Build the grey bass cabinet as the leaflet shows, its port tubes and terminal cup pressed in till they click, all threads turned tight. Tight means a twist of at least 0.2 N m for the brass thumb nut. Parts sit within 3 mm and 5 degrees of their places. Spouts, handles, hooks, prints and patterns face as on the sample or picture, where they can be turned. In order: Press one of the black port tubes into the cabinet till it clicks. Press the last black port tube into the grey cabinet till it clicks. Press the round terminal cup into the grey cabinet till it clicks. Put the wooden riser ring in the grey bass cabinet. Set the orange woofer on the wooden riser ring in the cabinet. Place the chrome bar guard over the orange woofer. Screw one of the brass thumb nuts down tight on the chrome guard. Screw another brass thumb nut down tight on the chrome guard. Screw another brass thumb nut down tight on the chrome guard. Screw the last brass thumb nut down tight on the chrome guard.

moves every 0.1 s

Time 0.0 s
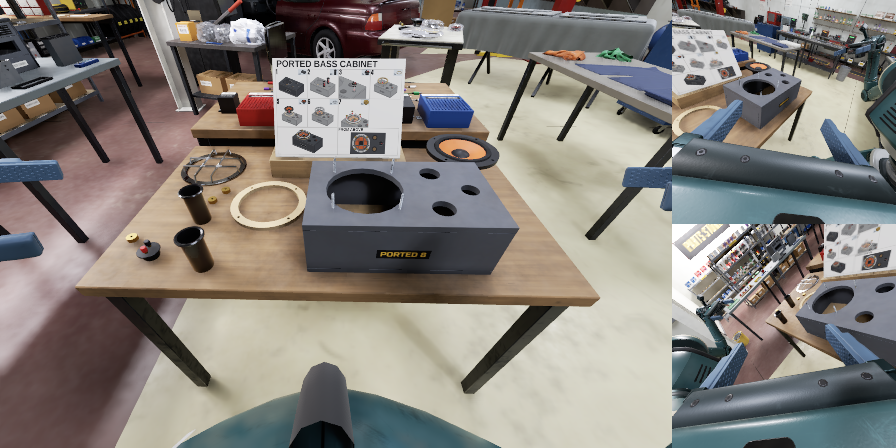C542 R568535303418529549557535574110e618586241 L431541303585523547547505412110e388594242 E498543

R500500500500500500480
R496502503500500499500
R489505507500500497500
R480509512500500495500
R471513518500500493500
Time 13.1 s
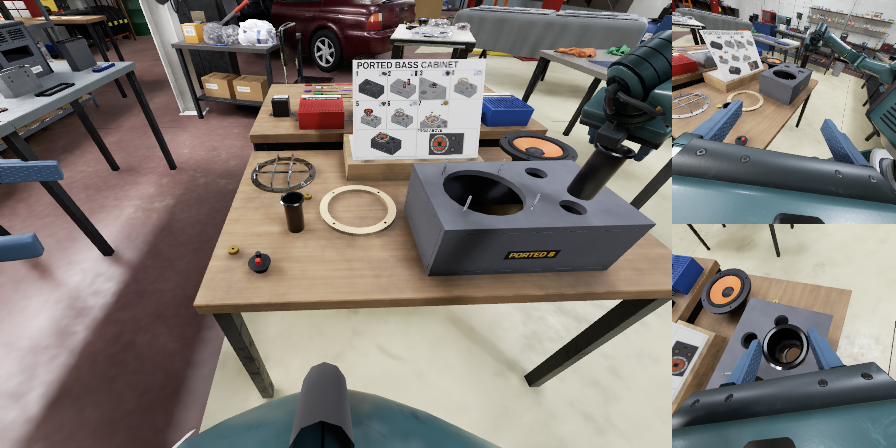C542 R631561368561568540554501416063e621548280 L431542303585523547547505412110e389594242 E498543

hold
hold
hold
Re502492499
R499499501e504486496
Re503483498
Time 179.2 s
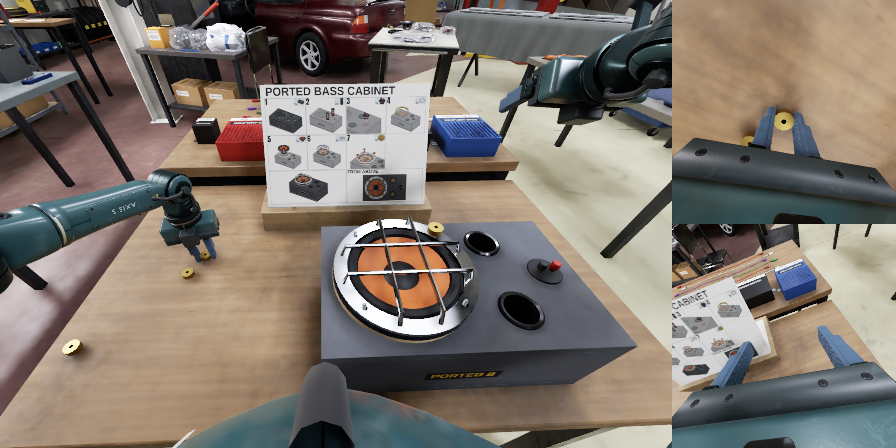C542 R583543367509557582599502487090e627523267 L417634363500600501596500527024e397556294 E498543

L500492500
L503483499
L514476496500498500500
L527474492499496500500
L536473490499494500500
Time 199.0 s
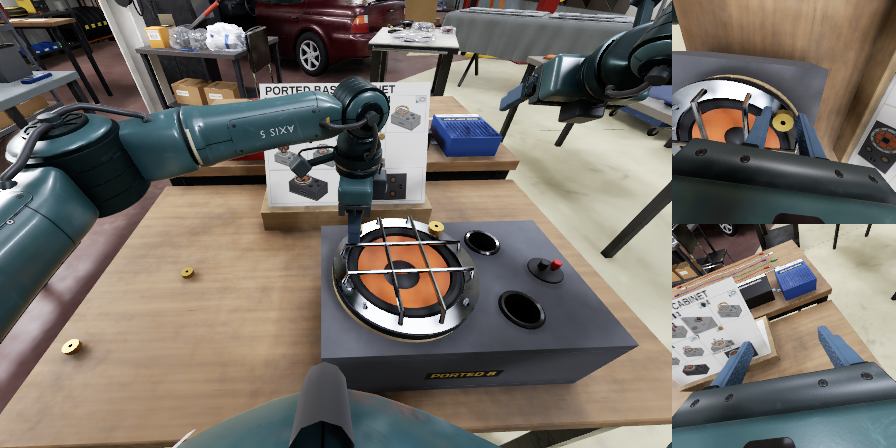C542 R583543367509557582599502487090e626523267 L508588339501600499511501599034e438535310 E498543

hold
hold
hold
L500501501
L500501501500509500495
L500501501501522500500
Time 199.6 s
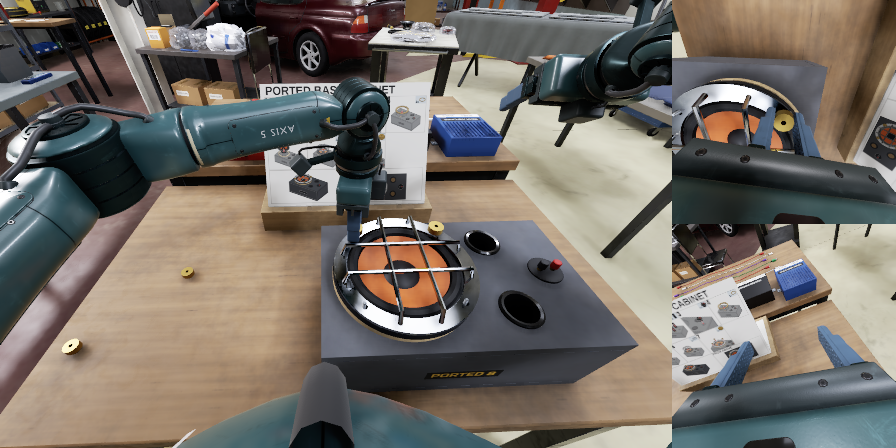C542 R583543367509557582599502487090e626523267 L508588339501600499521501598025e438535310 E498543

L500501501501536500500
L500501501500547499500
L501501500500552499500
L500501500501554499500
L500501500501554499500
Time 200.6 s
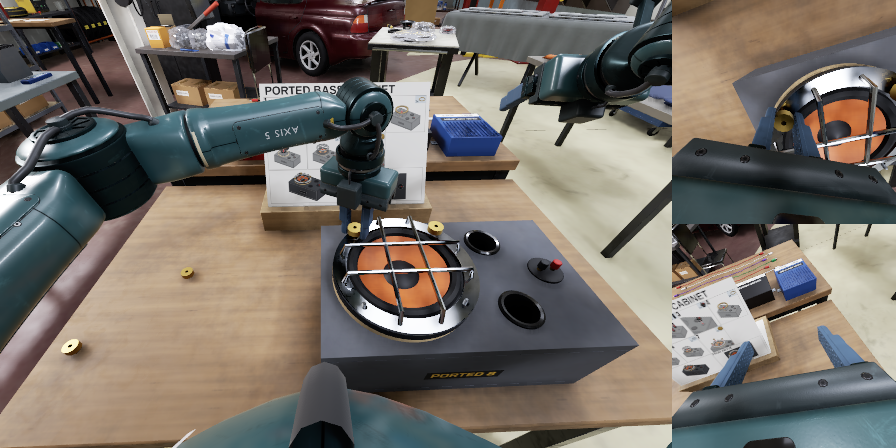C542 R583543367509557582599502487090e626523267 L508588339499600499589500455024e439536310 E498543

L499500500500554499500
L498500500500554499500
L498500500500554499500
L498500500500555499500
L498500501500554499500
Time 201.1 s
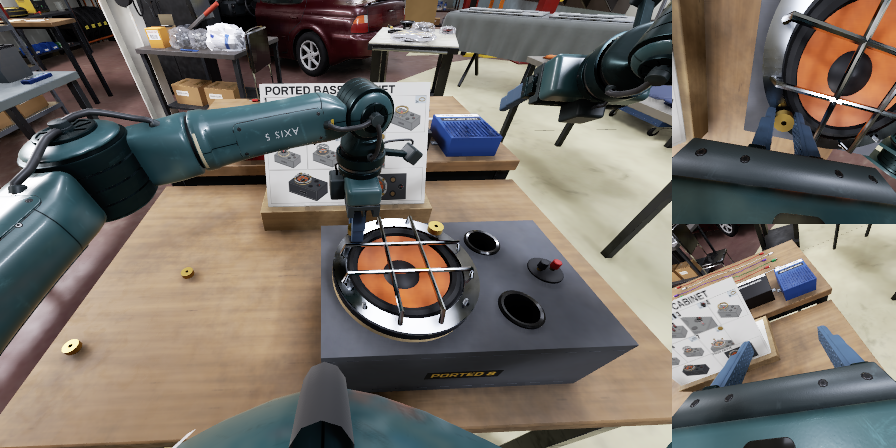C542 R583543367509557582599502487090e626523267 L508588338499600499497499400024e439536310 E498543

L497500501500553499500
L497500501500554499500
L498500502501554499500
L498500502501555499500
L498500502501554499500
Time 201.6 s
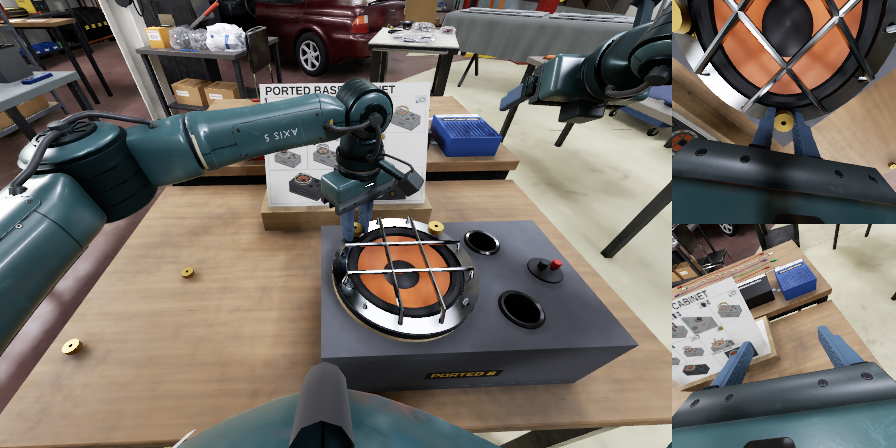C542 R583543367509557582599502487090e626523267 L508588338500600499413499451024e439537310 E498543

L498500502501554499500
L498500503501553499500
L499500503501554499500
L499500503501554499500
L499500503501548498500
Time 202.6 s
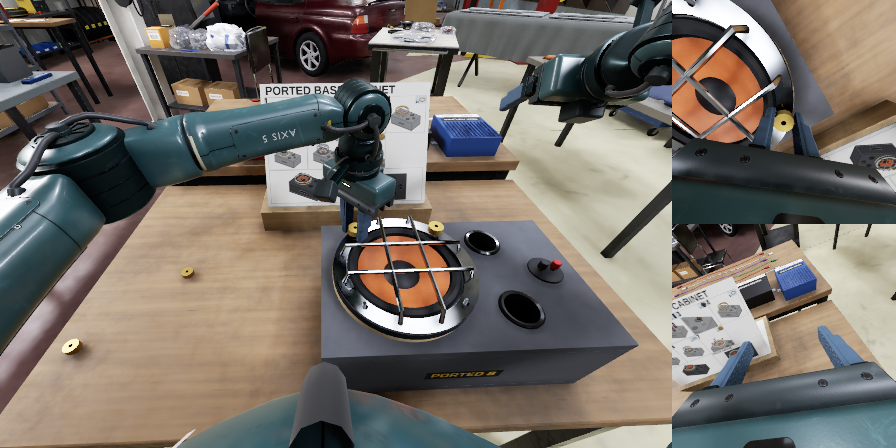C542 R583543367509557582599502487090e626523267 L508588338500600499431500572024e438537310 E498543

L500500502500499500510
hold
hold
hold
L500499500500497500500
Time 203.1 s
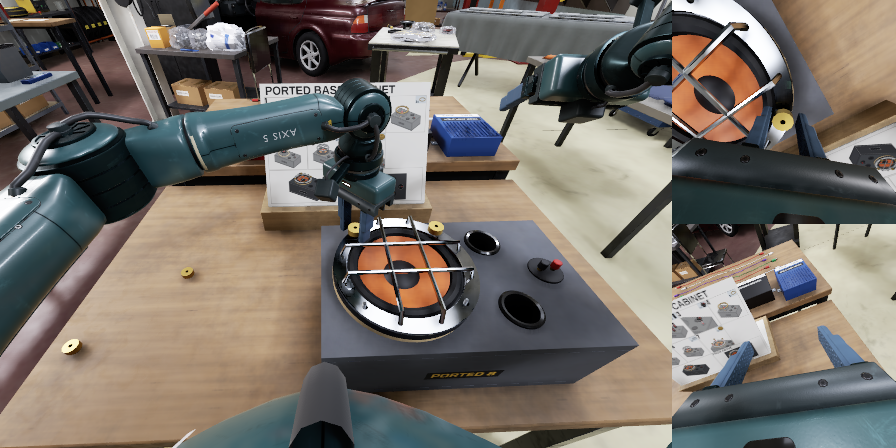C542 R583543367509557582599502487090e626523267 L508588339500600499430500572034e438537310 E498543

L500499500500485500500
L500500500500471500500
L500500500500458500500
L500500500500450501500
L500500500500447501500
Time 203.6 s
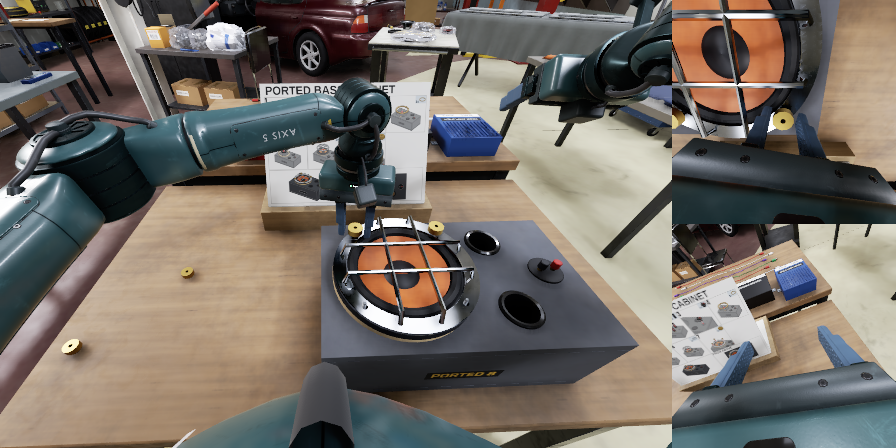C542 R583543367509557582599502487090e626523267 L508588339500600500400500510034e438537310 E498543

L500500500500447500500
L500500500500446500500
L500500500499446501500
L500500500499446501500
L500500500500446501500
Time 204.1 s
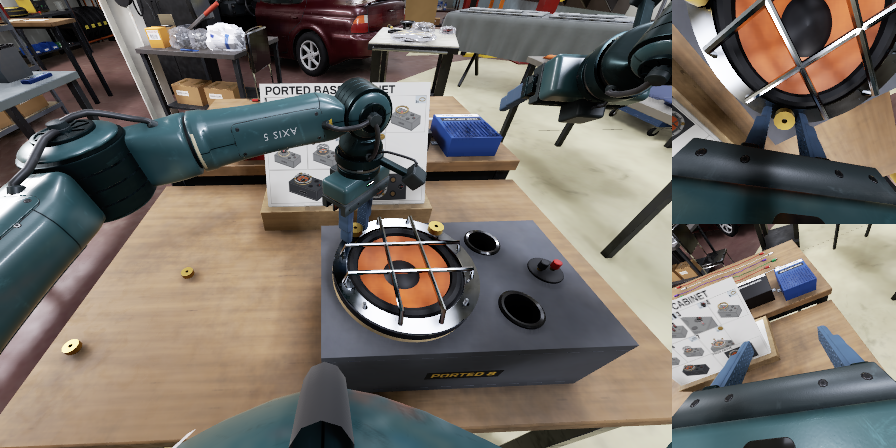C542 R583543367509557582599502487090e626523267 L508588339499600499440499420034e438537310 E498543

L500500500500447500500
L500500500500447500500
L500500500499446501500
L500500500499446501500
L500500500500446501500
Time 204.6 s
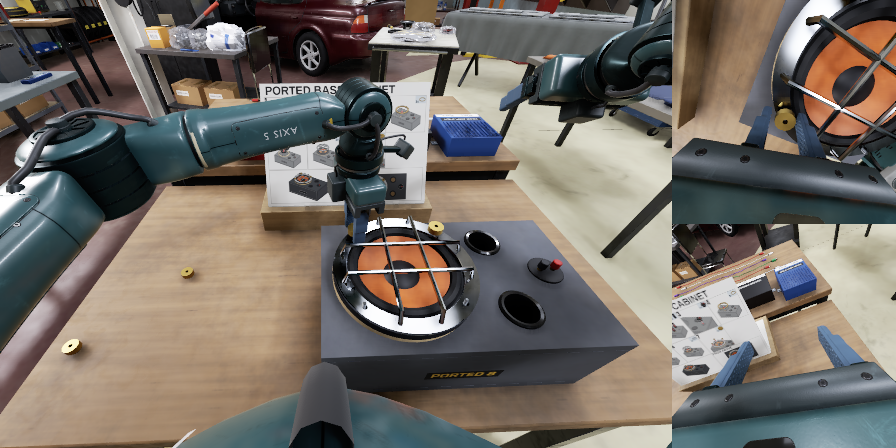C542 R583543367509557582599502487090e626523267 L508588339499600499527499404034e439536310 E498543

L500500500500446500500
L500500500500446500500
L500500500499446501500
L500500500499446501500
L500500500500446501500
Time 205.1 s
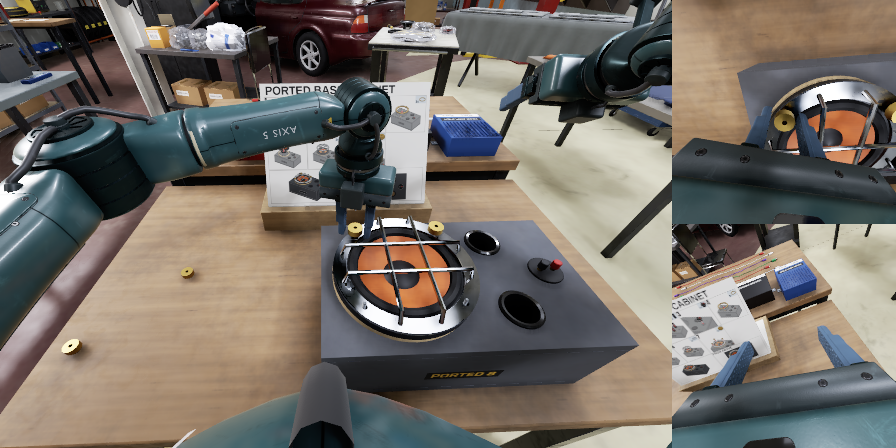C542 R583543367509557582599502487090e626523267 L508588339500600499596500473034e438536310 E498543

L500500500500447501500
L500500500500447500500
L500500500500446500500
L500500500499446501500e500504500
L500500500499446501500
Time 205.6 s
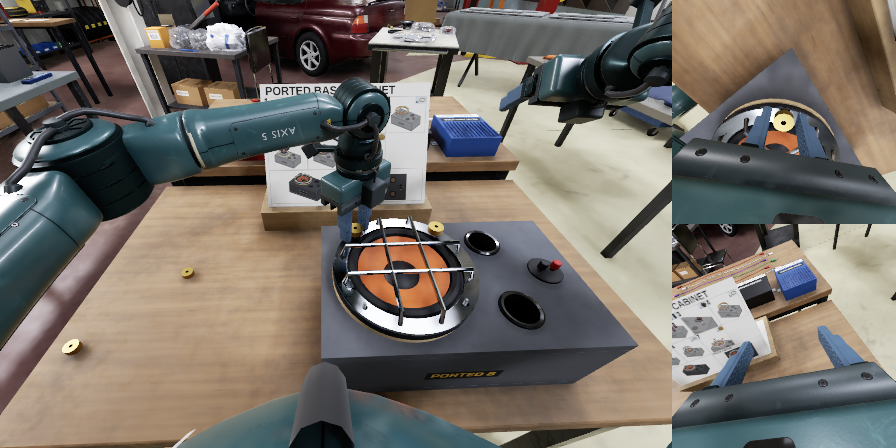C542 R583543367509557582599501487090e626523267 L508588339500600499566501575034e438536310 E498543

L500501500499448501500
L500500500500456501500
L500500500500467500500
L500500500500483500500
L500500500500494500500
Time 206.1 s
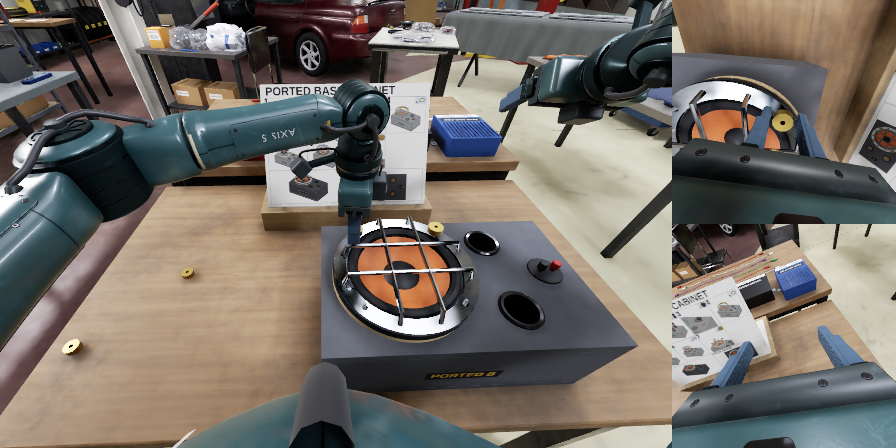C542 R583543367509557582599501487090e627523267 L508588339500600499512501599034e438537310 E498543

hold
L500500500500501500487
hold
hold
hold
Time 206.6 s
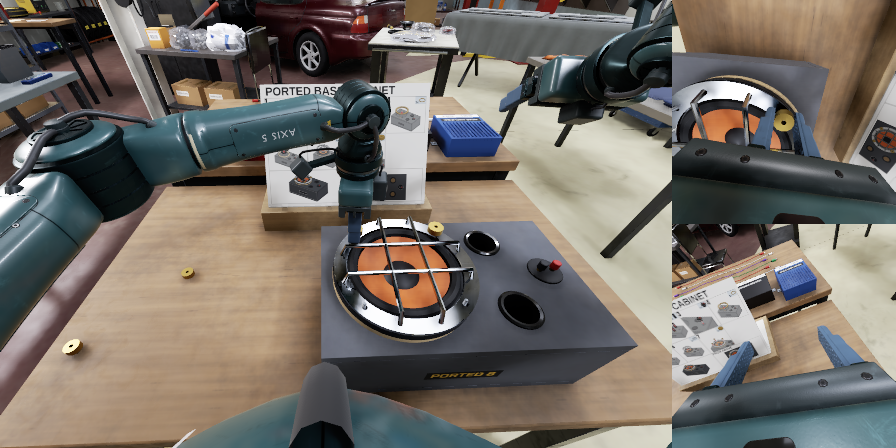C542 R583543367509557582599502487090e627523267 L508588338500600499512501599025e438537310 E498543

L500501501500503500500
L500501501500515500495
L500501501500528500500
L500501501500542499500
L500501501500551499500
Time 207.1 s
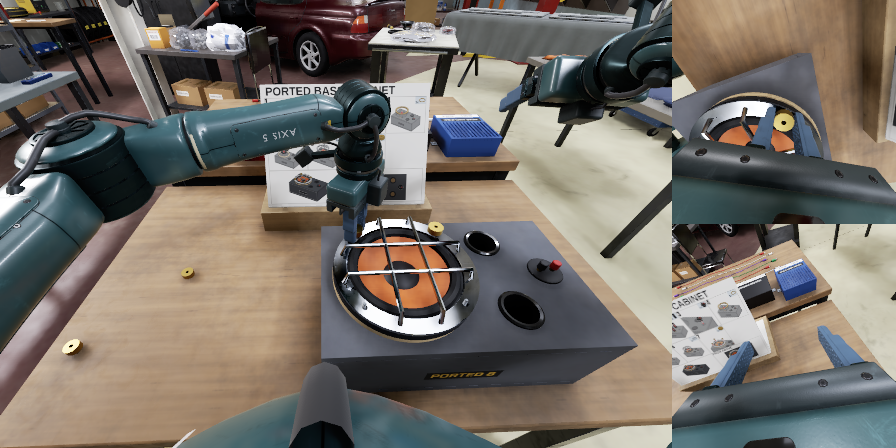C542 R583543367509557582599502487090e626523267 L508588338500600499550501587025e438537310 E498543

L500501501501553499500
L500501501501554499500
L500501500501554499500
L500501500501554499500
L499501500500554499500
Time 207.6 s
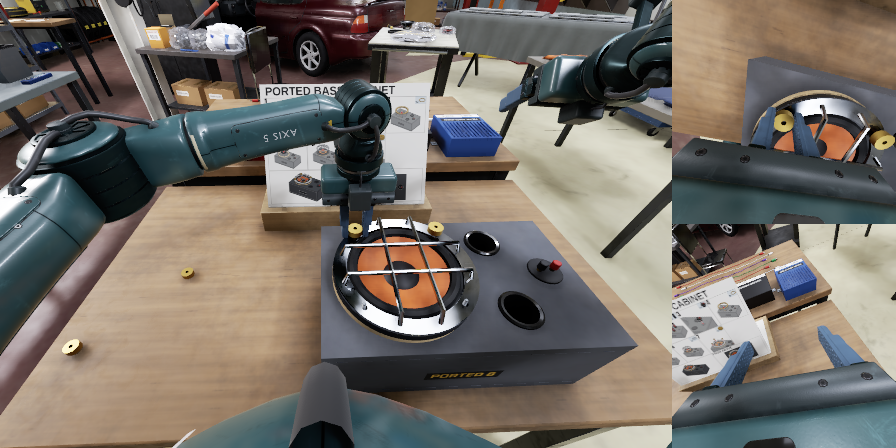C542 R583543367509557582599502487090e626523267 L508588339500600499600500493024e438537310 E498543

L499500500500554499500
L499500500500553499500
L499500500500554499500
L498500500500554499500
L498500500500553499500
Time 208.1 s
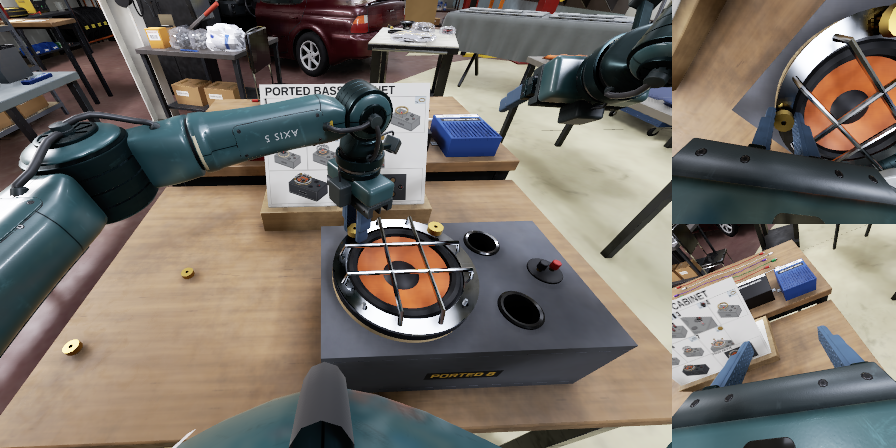C542 R583543367509557582599502487090e626523267 L508588338500600499547499412024e439537310 E498543

L498500500501553499500
L498500501501555499500
L498500501501554500500
L498500501501554500500
L498500501501554500500
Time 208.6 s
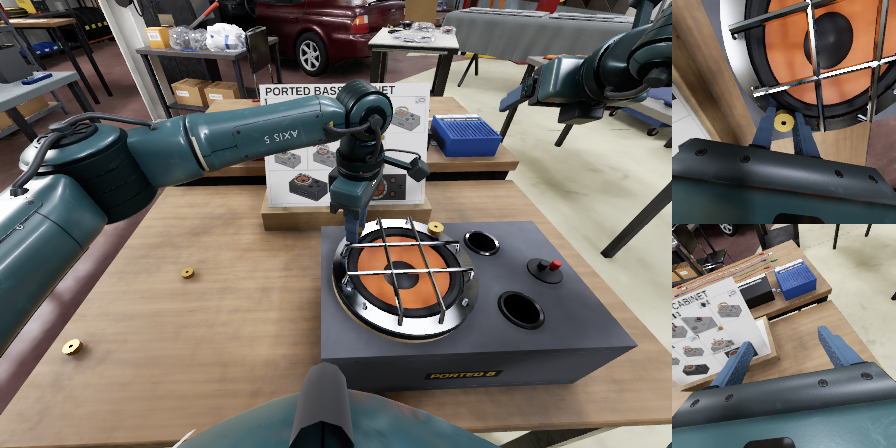C542 R583543367509557582599502487090e626523267 L508588338500600499458499409024e439537310 E498543

L498500502501554499500
L498500502501554499500
L498500502501553499500
L498500502501553499500
L499500502501554499500
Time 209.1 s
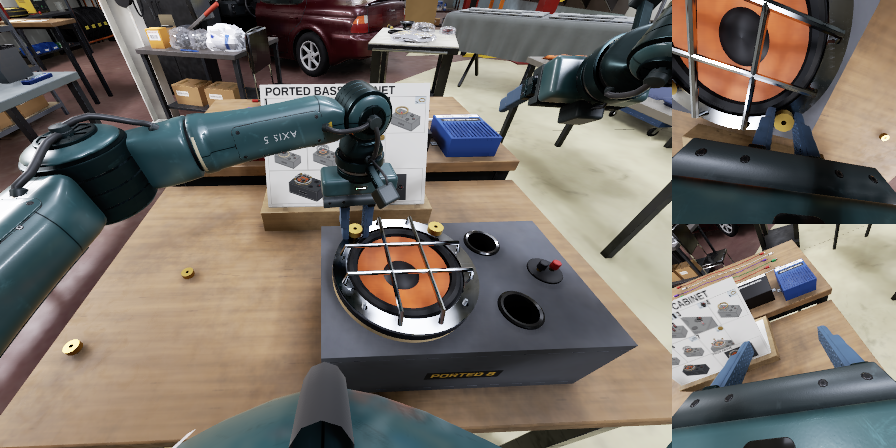C542 R583543367509557582599502487090e626523267 L508588338500600499400500499024e438538310 E498543

L499500502501554499500
L499500502501552499500
L499500502501544499500
L500500502501534499500
L500500502500518499500
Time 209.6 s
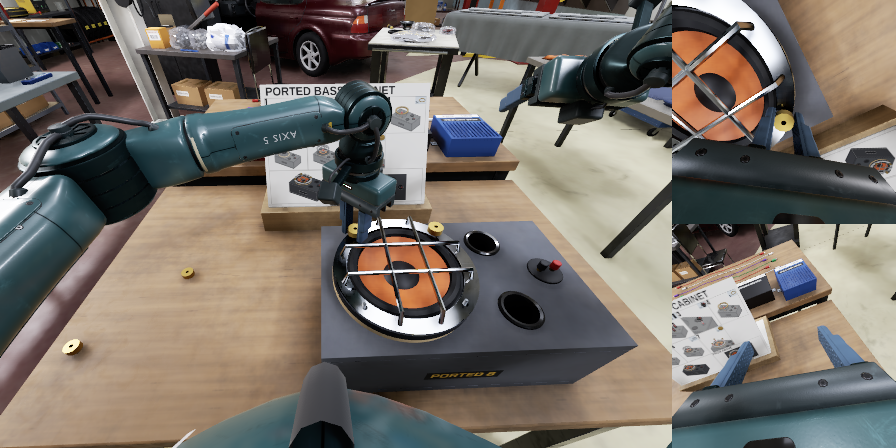C542 R583543367509557582599502487090e626523267 L508588338499600499427500568024e438538310 E498543

hold
hold
L500500500500500500500
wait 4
L500500501500500500510
hold
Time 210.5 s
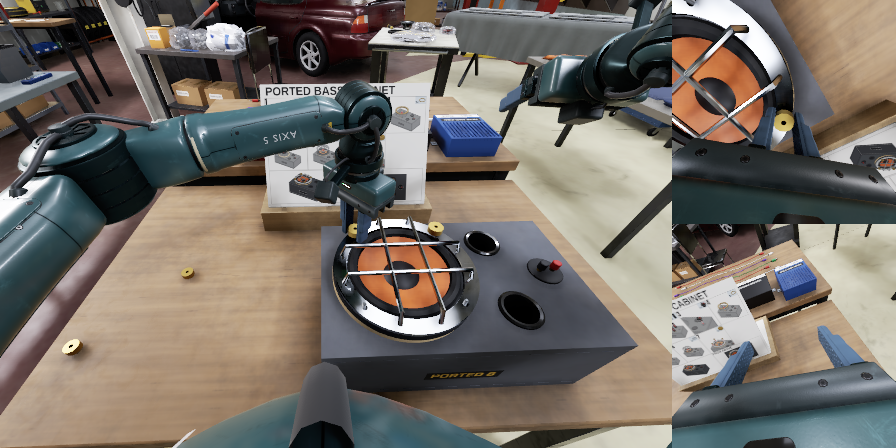C542 R583543367509557582599502487090e627523267 L508588338499600499431500573025e438538310 E498543

hold
hold
L500500500500493500500
L500500500500480499500
L500500501500467500500
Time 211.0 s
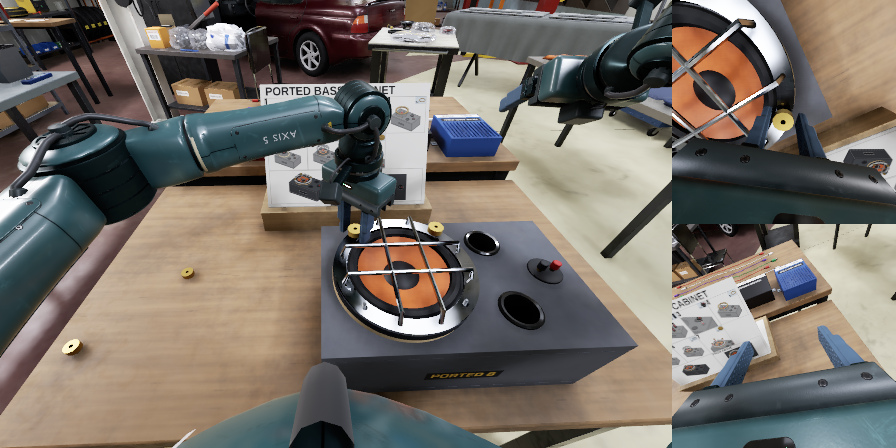C542 R583543367509557582599502487090e626523267 L508588338500600499422500563034e438538310 E498543

L500500501500455501500
L500500500500449501500
L500500500500447500500
L500500500500446500500
L500500500500446501500
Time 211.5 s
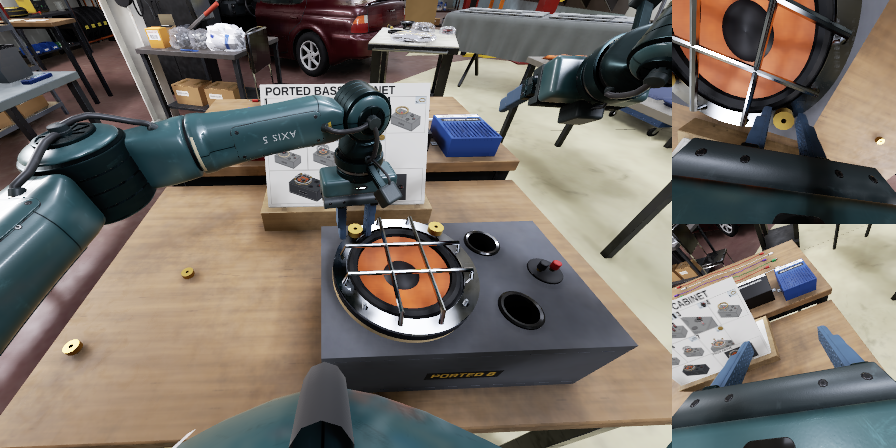C542 R583543367509557582599502487090e627523267 L508588339500600500404500473034e438537310 E498543

L500500500500447501500
L500500500500445500500
L500500500500446500500
L500500500500446500500
L500500500500446501500
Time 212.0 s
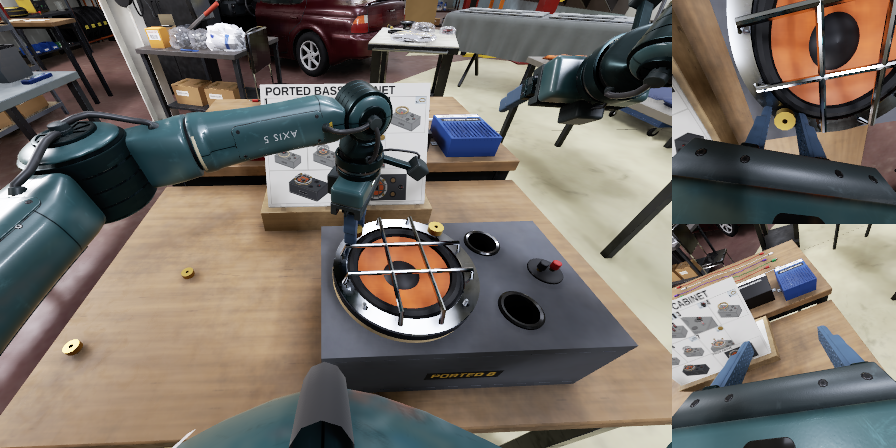C542 R583543367509557582599502487090e627523267 L508588339499600500472500404034e438537310 E498543

L499500500499446501500
L500500500499446500500
L500500500500446500500
L500500500500446501500
L500500500500446501500e500504500
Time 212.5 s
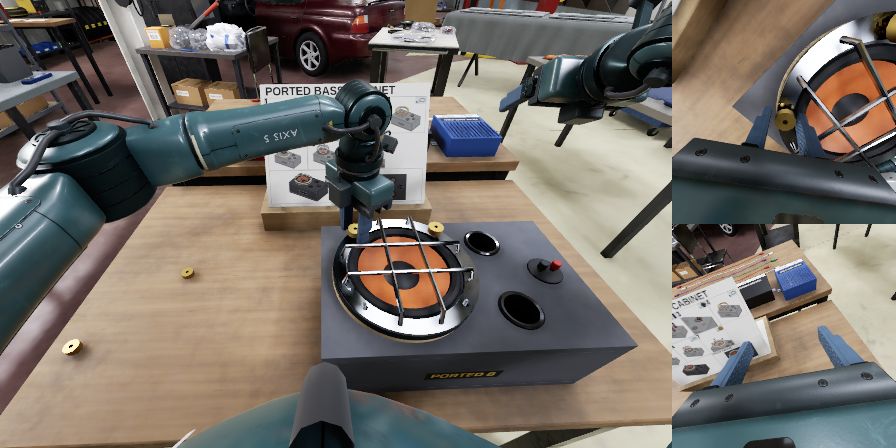C542 R583543367509557582599502487090e627523267 L508589339499600499559500419034e439537310 E498543

L500500500500446501500
L500500500500446501500
L500500500500446501500
L500500500500446500500
L500500500500446500500
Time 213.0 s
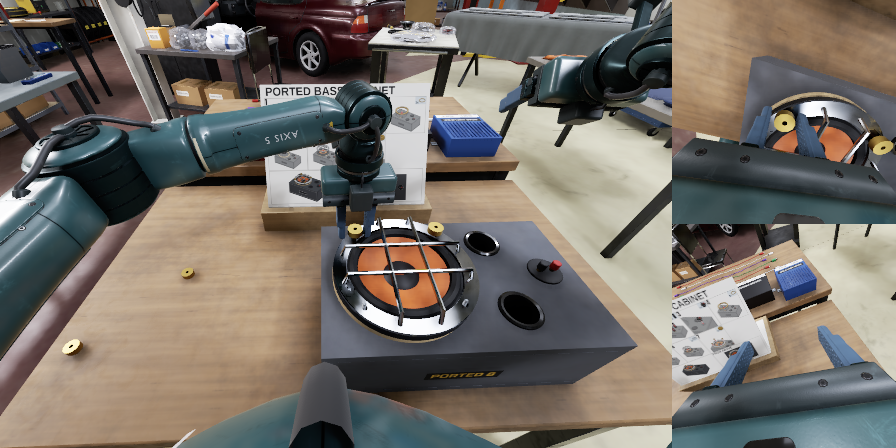C542 R583543367509557582599502487090e626523267 L508589339499600499598501519034e439538310 E498543

L500500500499446500500
L501500500499447501500
L500500500500445501500
L500500500500450501500
L500500500500459500500
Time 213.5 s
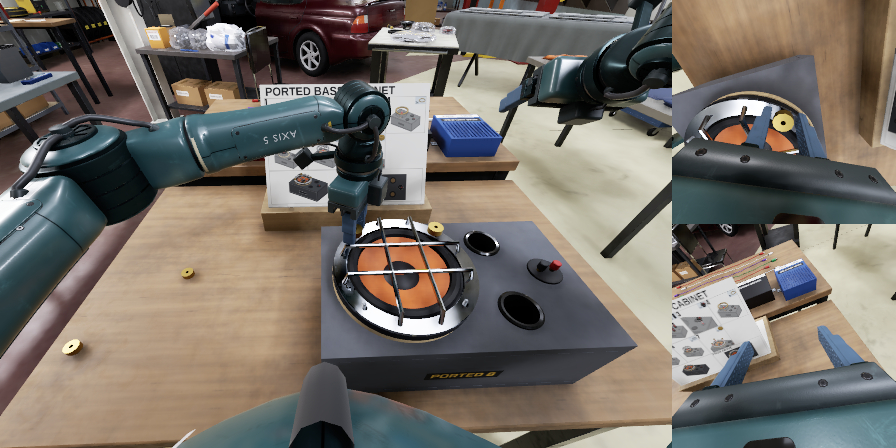C542 R583543367509557582599502487090e627523267 L508589339500600499537501593034e438538310 E498543

L500500500500471500500
L500500500500487500500
L500500500500497500500
hold
L500500500500500500480
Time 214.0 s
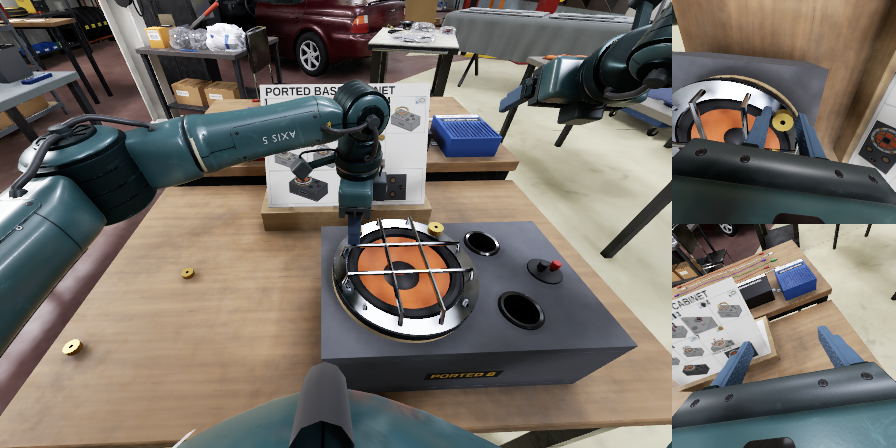C542 R583543367509557582599502487090e627523267 L508589339500600499511501599034e438538310 E498543

hold
L500501500
hold
L500501501500507500500
L500501501500519500500
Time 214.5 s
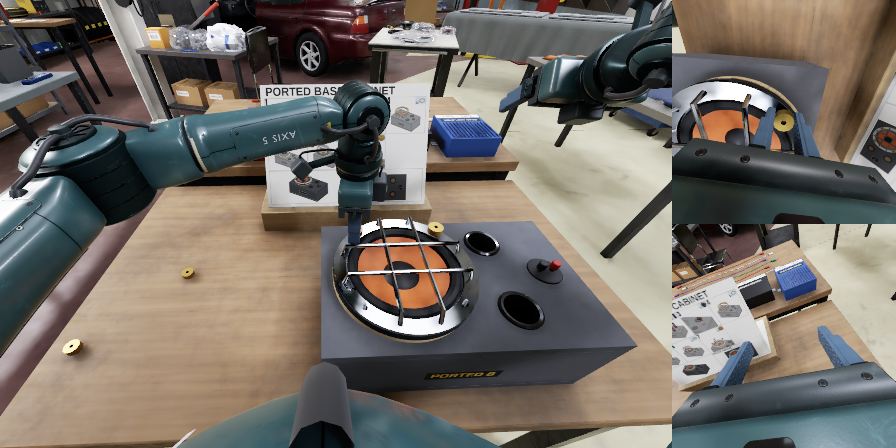C542 R583543367509557582599502487090e627523267 L508589338500600499515501599024e438538310 E498543

L500501501500533500500
L500501501500545500500
L500501501500552499500
L500501500500553499500
L500501500501554499500
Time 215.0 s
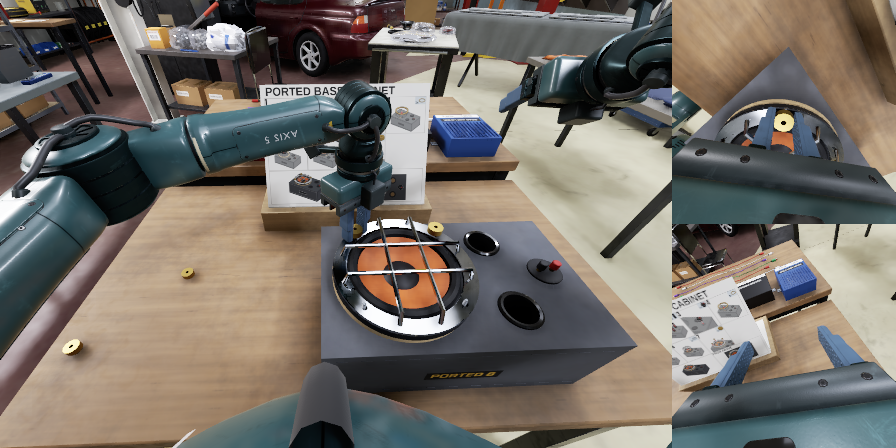C542 R583543367509557582599502487090e626523267 L508589339499600498583502556024e439538310 E498543

L500500500501554499500
L499500500500555499500
L499500500500554499500
L499500500500554499500
L499500500500554499500
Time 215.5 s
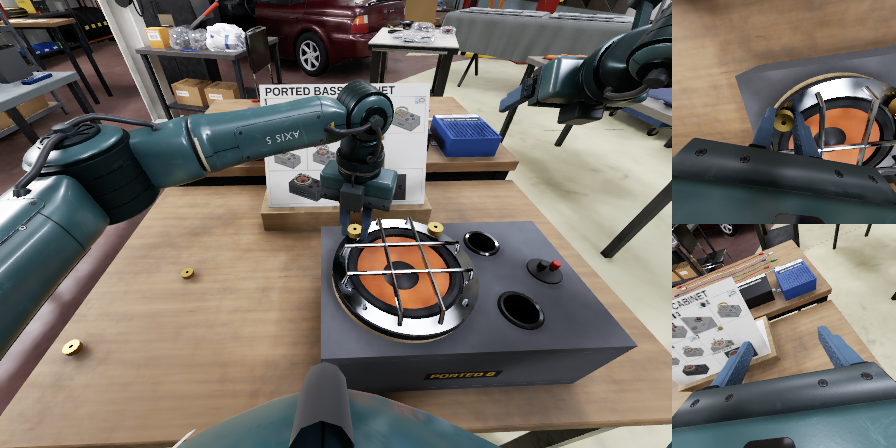C542 R583543367509557582599502487090e626523267 L508589339498600499591501458024e439538310 E498543

L499500500500554499500
L498500500500555499500
L498500500500554499500
L498500501500554499500
L498500501500553499500
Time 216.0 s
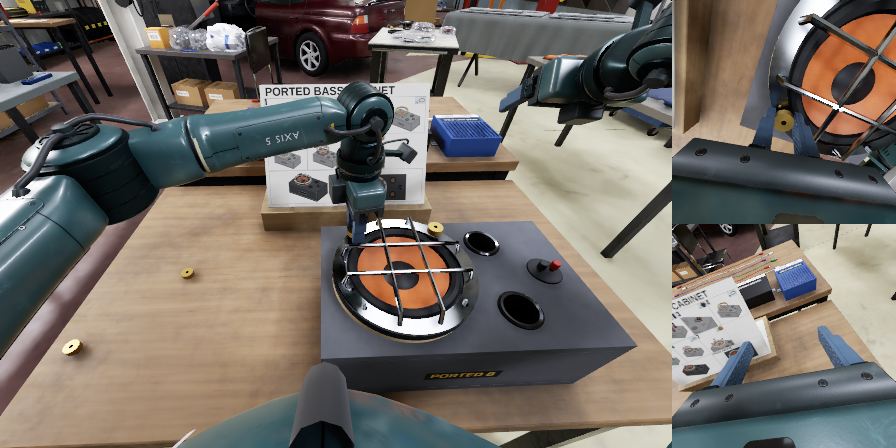C542 R583543367509557582599502487090e626523267 L508589338499600500511500401024e439538310 E498543

L498500501500554499500
L498500501500554500500
L498500502500553500500
L498500502500555499500
L498500502500555499500
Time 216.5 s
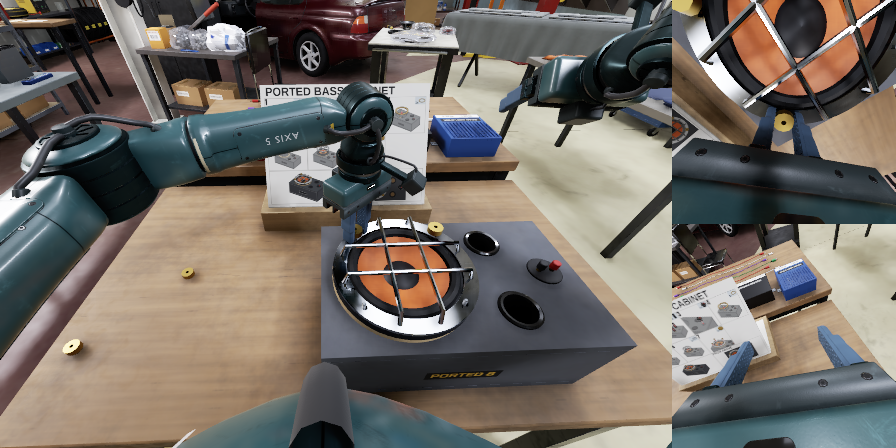C542 R583543367509557582599502487090e626523267 L508589338499600500428499431024e439538310 E498543

L498500502500554499500
L499500502501554499500
L499500502501548499500
L500500500500489500500
L500500500
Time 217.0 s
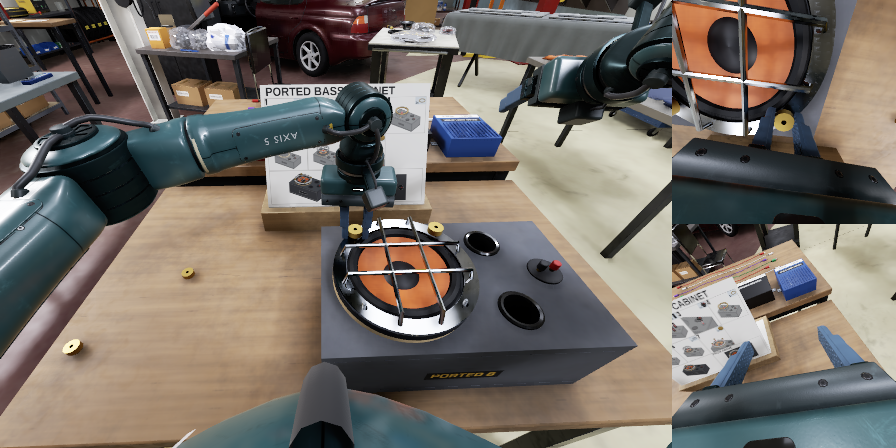C542 R583543367509557582599502487090e627523267 L508589338499600500400499494024e439538310 E498543

hold
hold
hold
L500500500500501500500
L500500500500503500500
hold
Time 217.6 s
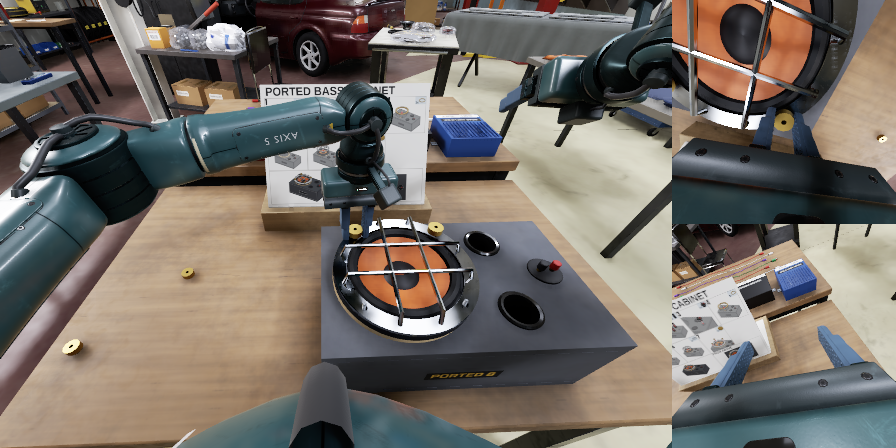C542 R583543367509557582599502487090e627523267 L508589338499600500401499487024e439538310 E498543

hold
L500500500500502500514
hold
hold
hold
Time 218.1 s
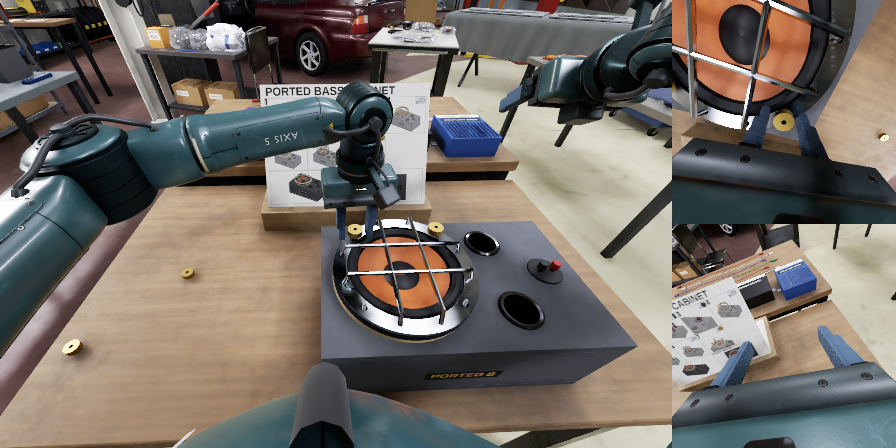C542 R583543367509557582599502487090e627523267 L508589338499600500401499488038e439538310 E498543

L500499500
L500492500
L500484500500500500522
L499476500500498500500
L496474500500495500500
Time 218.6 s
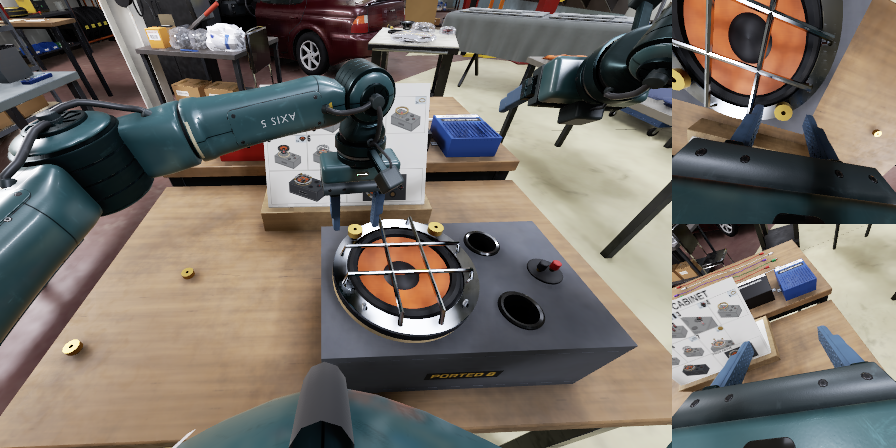C542 R583543367509557582599502487090e626523267 L508581338499600500401499486059e439534310 E498543

L485488501500489500500
L473505503500485500500
L466514505499483500500
L465516505499482500500
L466516505500482500500
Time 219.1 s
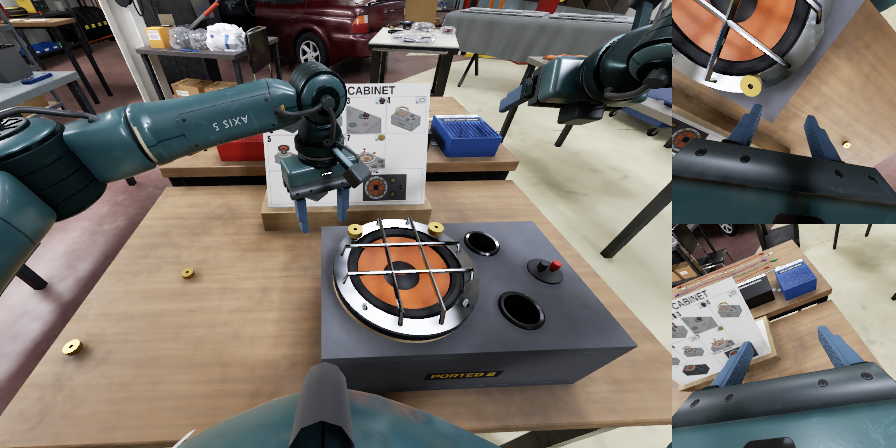C542 R583543367509557582599502487090e627523267 L492585340500600499410499457060e426536309 E498543

L466516505500483500500
L465515504500483501500
L465515504500483501500
L465516505500482500500
L465516505500482500500
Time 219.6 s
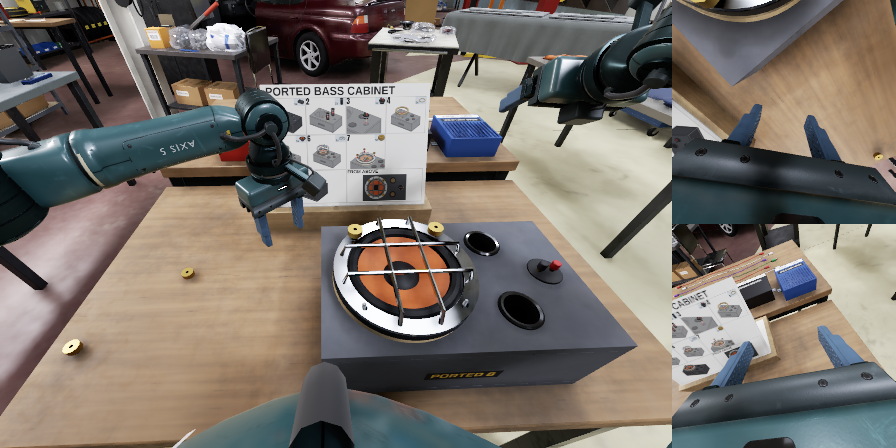C542 R583543367509557582599502487090e627523267 L475592342500600499426499432060e410540304 E498543

L465515505500483500500
L466515505500483500500
L466515505500482500500
L464516504500482500500
L465515505500483500500
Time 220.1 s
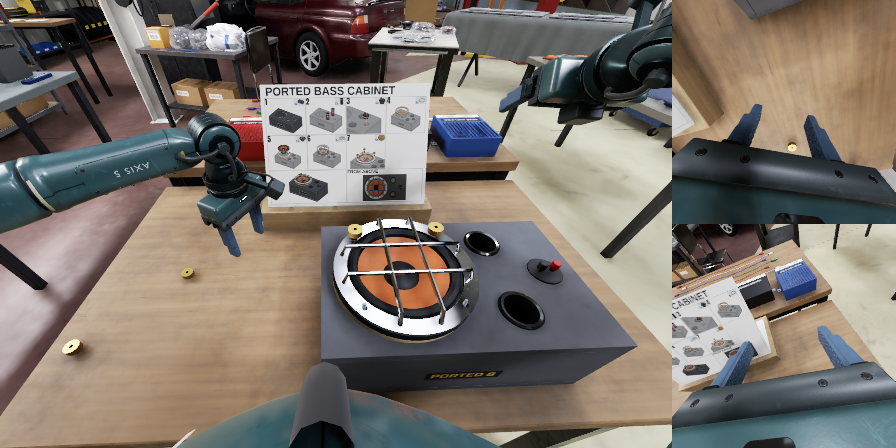C542 R583543367509557582599502487090e627523267 L455601345500600499453500412060e398544296 E498543

L465516505500483500500
L465516505500482500500
L465515505500482500500
L465515505500482500500
L466515505500483501500
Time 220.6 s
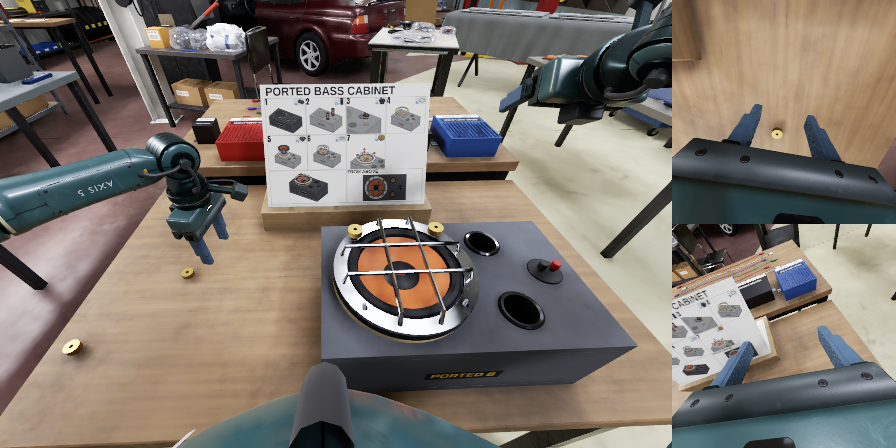C542 R583543367509557582599502487090e627523267 L434610348500600499488499401060e389548289 E498543

L465516504500483501500
L465515504500483500500
L466515505500483500500
L468516505501483500500
L475519504501487500500
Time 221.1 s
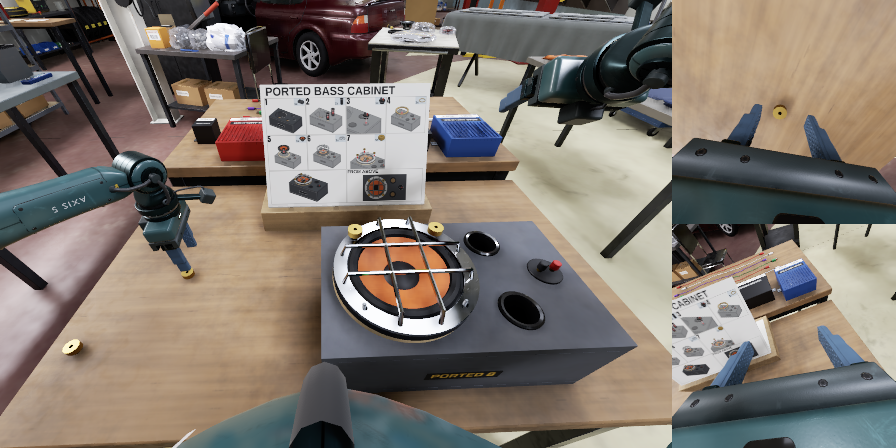C542 R583543367509557582599502487090e627523267 L416619350500600500520500402060e384551283 E498543

L483522502500492500500
L492518501500496500500
L498512500
L500505500
hold
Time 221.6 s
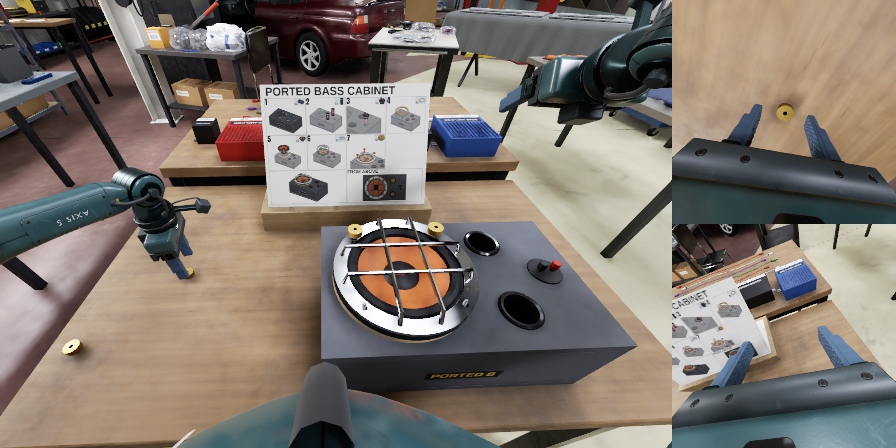C542 R583543367509557582599502487090e627523267 L413626350500600500525500403060e384554282 E498543

hold
L500500500
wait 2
L498506499500499500482
L497512497500498501500
L497515497
L499514499
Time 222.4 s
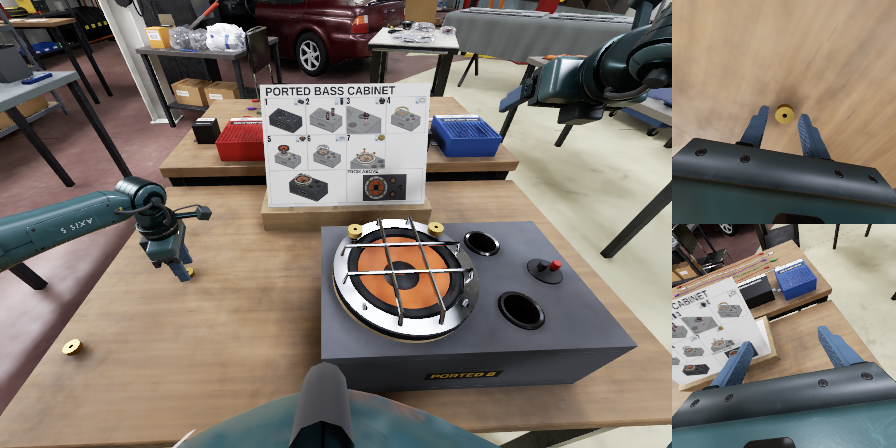C542 R583543367509557582599502487090e627523267 L412630349500600500527500404042e384555282 E498543

L500512499
L500509500
hold
L500502500
L500500500500500500474
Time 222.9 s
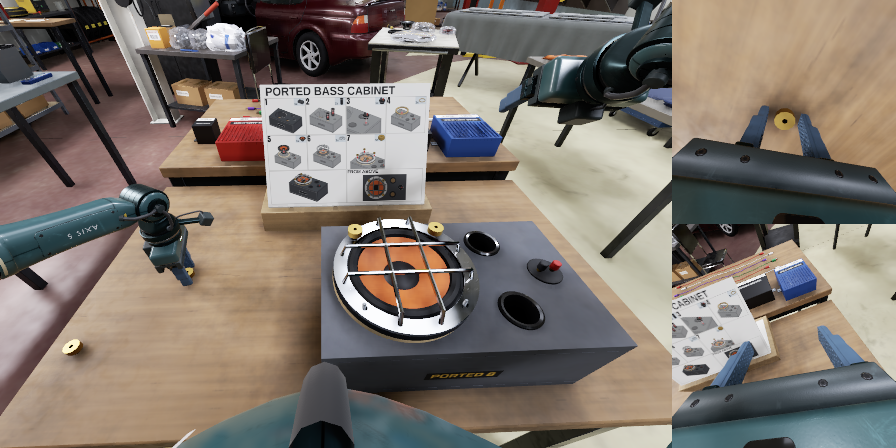C542 R583543367509557582599502487090e627523267 L412634349500600500527500404042e385557282 E498543

L500500500
hold
hold
hold
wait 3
L501492499
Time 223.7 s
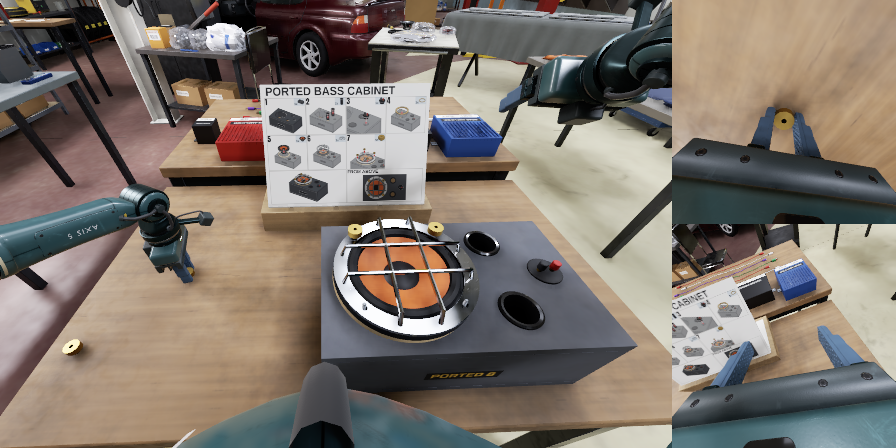C542 R583543367509557582599502487090e627523267 L412634349499600500527500404026e385557282 E498543

L503483498500498500500
L512476494500494500500e495487498
L523473489499489500500
L531473485499485500500
L535474482500483500500
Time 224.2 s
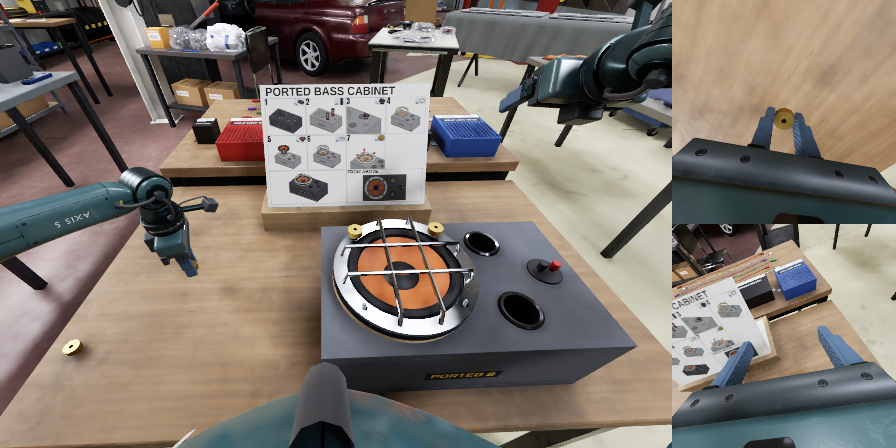C542 R583543367509557582599502487090e627523267 L421622345499600500541500409026e383552282 E498543

L538474481500482499500
L538475481499481499500
L537476482499482500500
L538475482499482500500
L538475481500482500500
